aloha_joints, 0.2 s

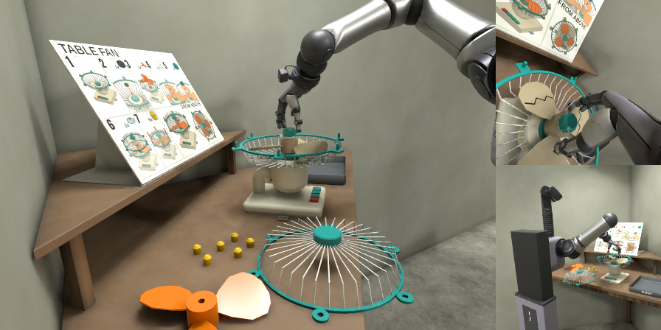R joints 147 46 34 117 -98 -76 107, 484 -233 974, -1 0 -100, 65 -76 -1, 67, tips 12 0 105, 20 79 106, 5 79 105, -8 33 55. Torso joints 715. Base. Camera 349 541 1096, 30 -92 -27, -95 -30 -4
[2.560, 0.803, 0.591, 2.040, -1.705, -1.328, 1.873, 0.83, 0.012, 0.000, 0.105, 0.020, 0.079, 0.106, 0.005, 0.079, 0.105, -0.008, 0.033, 0.055, 0.715, 0.000, 0.000, 0.000]

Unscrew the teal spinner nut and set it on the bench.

[2.540, 0.797, 0.577, 2.047, -1.729, -1.310, 1.904, 0.83, 0.012, 0.000, 0.105, 0.020, 0.079, 0.106, 0.005, 0.079, 0.105, -0.008, 0.033, 0.055, 0.715, 0.000, 0.000, 0.000]
